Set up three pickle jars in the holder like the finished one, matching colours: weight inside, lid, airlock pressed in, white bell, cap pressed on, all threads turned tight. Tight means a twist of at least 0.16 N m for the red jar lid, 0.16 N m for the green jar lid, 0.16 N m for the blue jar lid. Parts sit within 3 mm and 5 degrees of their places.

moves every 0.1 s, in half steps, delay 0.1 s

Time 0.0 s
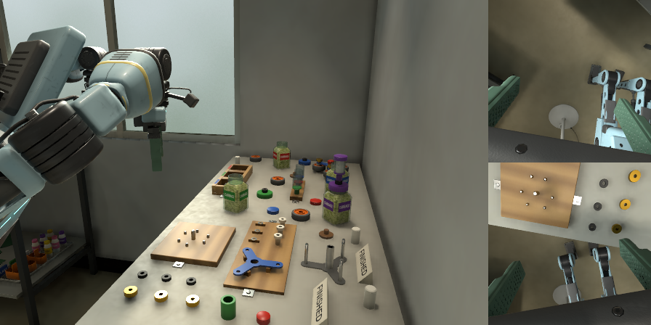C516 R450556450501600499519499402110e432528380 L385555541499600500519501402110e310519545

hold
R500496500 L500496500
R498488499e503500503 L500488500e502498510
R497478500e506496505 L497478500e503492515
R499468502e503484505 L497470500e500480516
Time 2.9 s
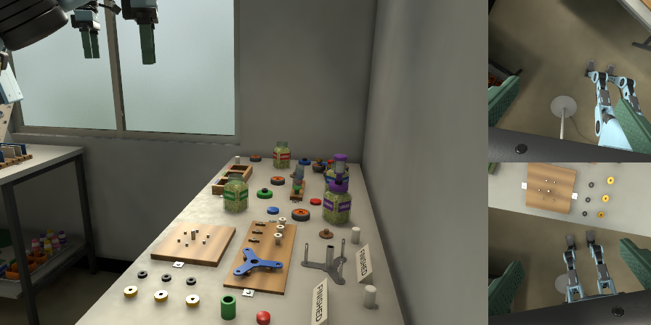C516 R450501450501600500519499402110e422481386 L384500541500600500519500402110e310467550

hold
R499494502500500500500 L500496500
hold
hold
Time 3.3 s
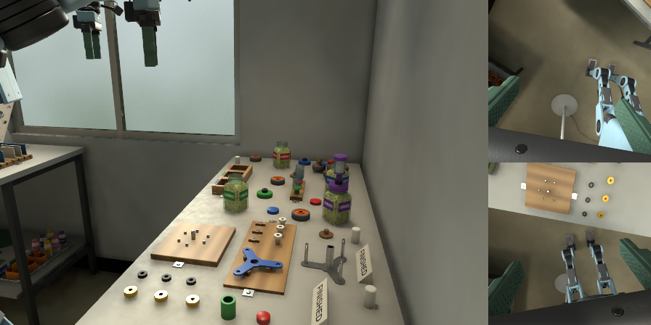C516 R450502450501600499519499402110e422481387 L385501541499600501519501402110e311466551

B501501500
B504503497
R500498500 B508507494
B513511491
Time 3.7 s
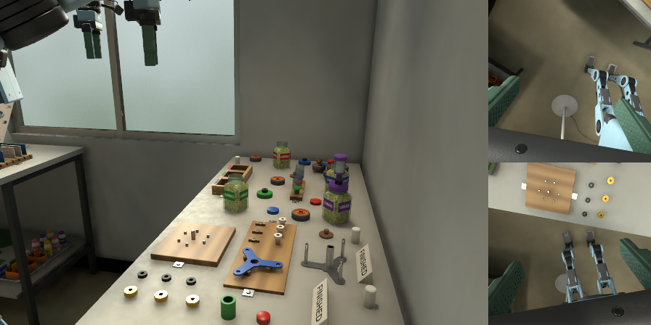C516 R451502450501600500518499402110e423481388 L387500542499600501519501402110e314466553

B518515487
B523519484
B527522481
B531525478
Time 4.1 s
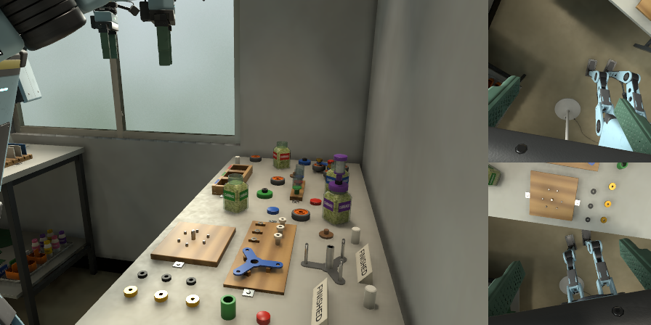C516 R459502453501600499515499401110e427481391 L398500548499600501515501401110e323466560

B534528476
B537531474
B540533472
B542534471
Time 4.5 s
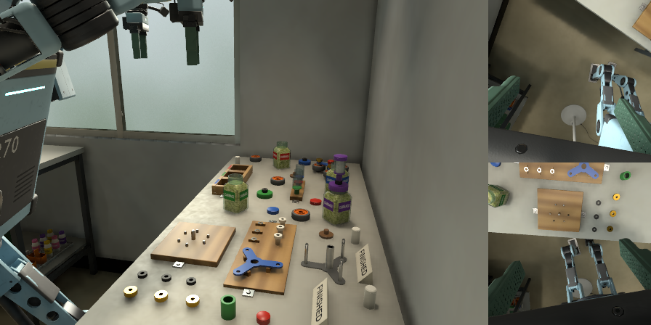C516 R476502459501600499506499400110e440481401 L424501559499600501506501400110e352466578

B543535469
B544536468
B545536468
B545536469
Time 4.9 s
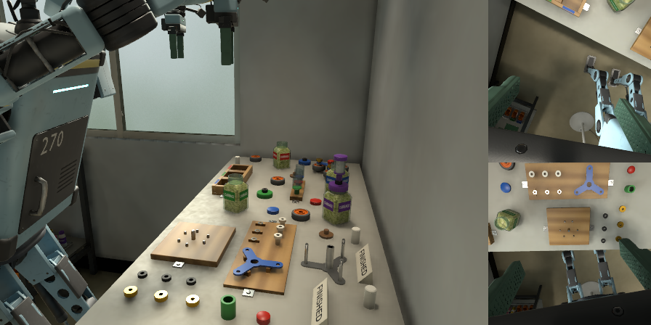C516 R495502464501600499496499400110e453481409 L453501568500600501496501400110e383466594

B545536469
B543535470
B541534471
B539532472
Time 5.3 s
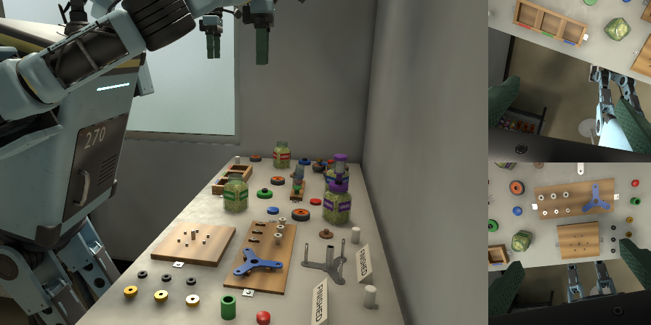C516 R513502467500600499488499401110e464481415 L479501574499600501488501401110e408466604

B536529474
B533526477
B529524479
B525521482
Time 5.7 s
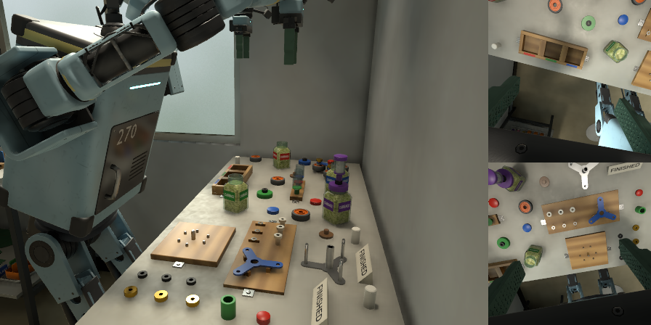C516 R529502468500600499481499402110e477481420 L503501577499600501481501402110e435466613

B521518485
B517514489
B512510492
B506506495
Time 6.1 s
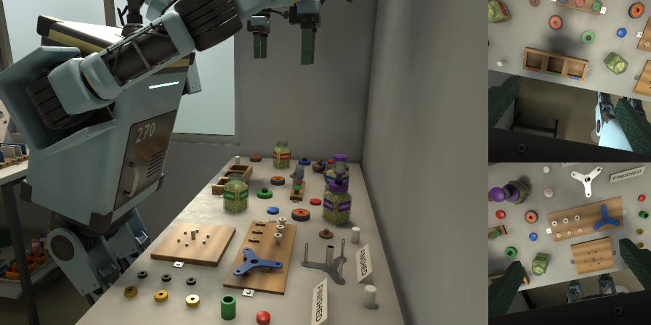C516 R538502468500600499476499403110e484481422 L516501578499600501477501403110e452466617

hold
hold
hold
hold
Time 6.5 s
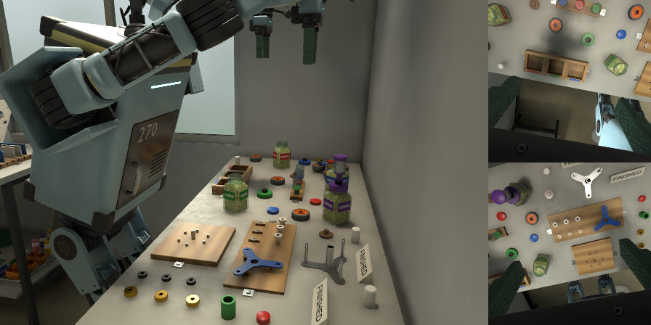C516 R538501468501600499476499403110e485481423 L517500578500600501476501403110e455466618

hold
hold
hold
hold
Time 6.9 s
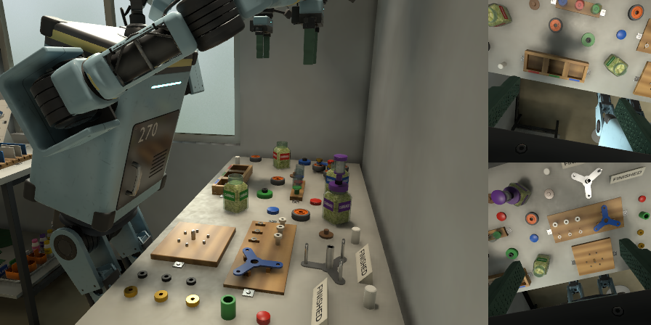C516 R538502468500600499476499403110e485481423 L517501578500600501476501403110e455466618

hold
L500500500
E503504
L500500500 E516521
E534543
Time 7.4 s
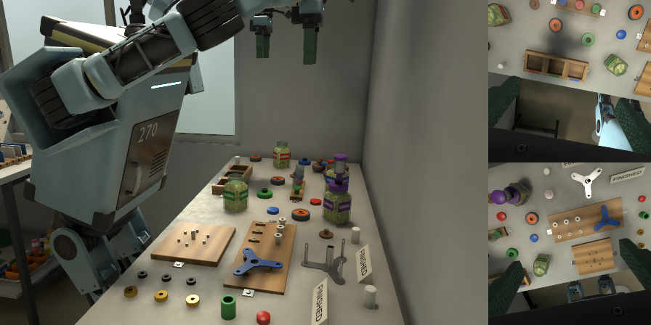C516 R538502468500600499476499403110e485481423 L517500578500600501476501403110e455466618

E545558
E540551
hold
hold
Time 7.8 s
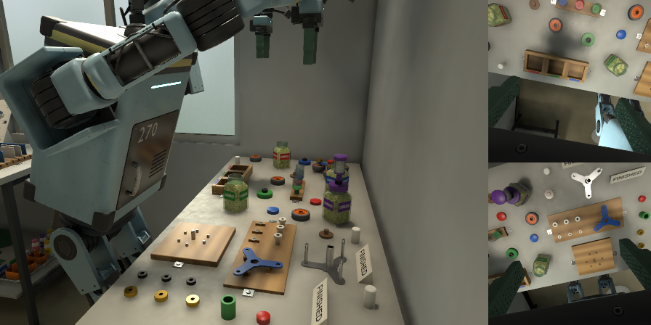C516 R538502468500600499476499403110e485481423 L518501578500600501476501403110e455466618

hold
hold
hold
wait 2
R489512478500500500470e494496463 L491522522500496500482
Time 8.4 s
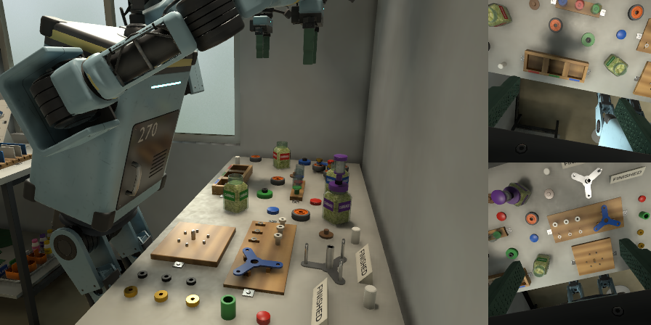C516 R538502468500600499476499403110e485481423 L517501578500600501476501403110e455466618

R475526456e483492424 L484544546500492500500
R465536440 L476558560500490500500
R460542433 L473566567500488500500
R460544428 L476570569500488500500
